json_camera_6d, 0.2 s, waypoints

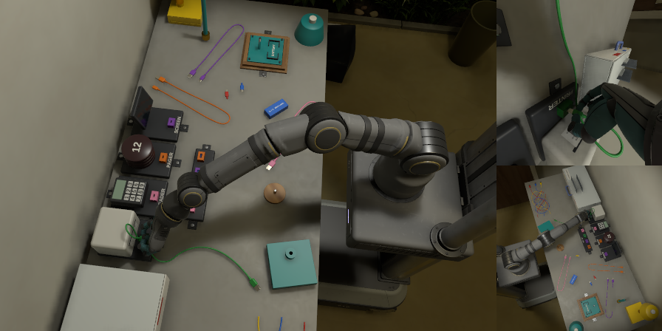R -268 179 1020, -77 10 62, -5 97 -23, 2, tips 15 29 90, 16 48 92, 5 38 52. Base. Camera 1047, 4 -44 -90
{"arm": {"position": [-0.268, 0.179, 1.020], "rotation": [0.631, 0.209, 0.747, -0.053, 0.972, -0.228], "gripper": 0.002, "thumb": [0.015, 0.029, 0.090], "index": [0.016, 0.048, 0.092], "middle": [0.005, 0.038, 0.052]}, "base": [0.000, 0.000, 0.000]}

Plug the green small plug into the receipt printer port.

{"arm": {"position": [-0.265, 0.179, 1.024], "rotation": [0.560, 0.372, 0.740, -0.057, 0.908, -0.414], "gripper": 0.000, "thumb": [0.016, 0.040, 0.085], "index": [0.017, 0.038, 0.087], "middle": [0.005, 0.037, 0.053]}, "base": [0.000, 0.000, 0.000]}
